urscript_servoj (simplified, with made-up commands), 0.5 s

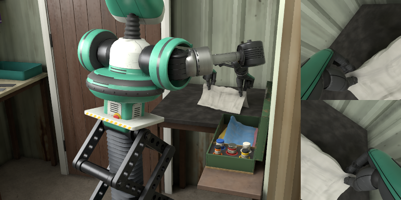R joints 104 42 -114 85 -112 42 -130, 642 -190 868, 0 0 -100, 99 12 0, 0, tips 15 38 126, 25 51 126, 7 53 125, -10 43 56, -22 42 51. L joints 67 11 -60 73 26 -77 50, 635 -6 870, 0 0 -100, -100 3 0, 0, tips 15 -39 125, 24 -52 125, 8 -53 126, -10 -43 56, -22 -42 51. Torso joints 236. Base. Camera -979 -988 1487, 71 62 -34, 65 -76 -3
right: servoj([1.8201, 0.7328, -1.9966, 1.4753, -1.9558, 0.7366, -2.2676])
right: rq_move(255)
right: set_thumb([0.015, 0.038, 0.126])
right: set_index([0.025, 0.051, 0.126])
right: set_middle([0.007, 0.053, 0.125])
right: set_ring([-0.010, 0.043, 0.056])
right: set_little([-0.022, 0.042, 0.051])
left: servoj([1.1731, 0.1847, -1.0436, 1.2791, 0.4532, -1.3395, 0.8688])
left: rq_move(255)
left: set_thumb([0.015, -0.039, 0.125])
left: set_index([0.024, -0.052, 0.125])
left: set_middle([0.008, -0.053, 0.126])
left: set_ring([-0.010, -0.043, 0.056])
left: set_little([-0.022, -0.042, 0.051])
set_torso([0.236])
set_base([0.000, 0.000, 0.0000])

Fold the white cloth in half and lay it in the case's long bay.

right: servoj([1.8641, 0.7659, -1.9843, 1.5457, -1.9508, 0.7867, -2.2548])
right: set_thumb([0.017, 0.059, 0.118])
right: set_index([0.021, 0.040, 0.122])
right: set_middle([0.006, 0.045, 0.122])
right: set_ring([-0.011, 0.042, 0.056])
right: set_little([-0.021, 0.041, 0.052])
left: servoj([1.1797, 0.2147, -1.0237, 1.3655, 0.4678, -1.4096, 0.8737])
left: rq_move(254)
left: set_thumb([0.017, -0.059, 0.118])
left: set_index([0.022, -0.043, 0.122])
left: set_middle([0.006, -0.043, 0.121])
left: set_little([-0.021, -0.041, 0.052])
set_base([0.000, 0.000, 0.0004])
